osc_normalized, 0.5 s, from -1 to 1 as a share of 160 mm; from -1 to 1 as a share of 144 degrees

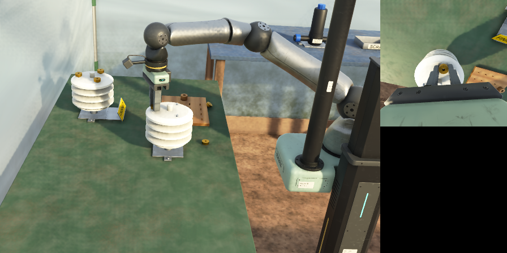R 41 637 162, 0 0 -100, 93 36 0, 24. Base. Camera -1235 608 774, 88 -6 -47, -3 -100 6

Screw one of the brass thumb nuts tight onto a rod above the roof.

[0.003, -0.005, -0.002, 0.000, 0.000, -0.446, 1.00, 0.000, 0.000, 0.000]
